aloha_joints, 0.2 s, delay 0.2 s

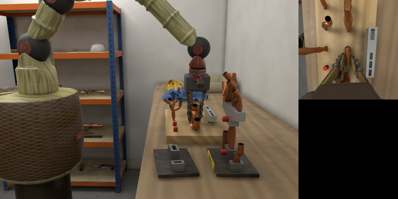R joints -1 35 26 74 10 47 -107, 692 44 54, -3 12 -99, 98 19 -1, 21. Torso joints 260. Camera 691 -920 345, -18 96 -22, 98 18 -2
[-0.015, 0.607, 0.454, 1.297, 0.167, 0.814, -1.867, 0.16, 0.260]

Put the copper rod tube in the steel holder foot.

[-0.013, 0.597, 0.451, 1.301, 0.167, 0.824, -1.868, 0.00, 0.260]
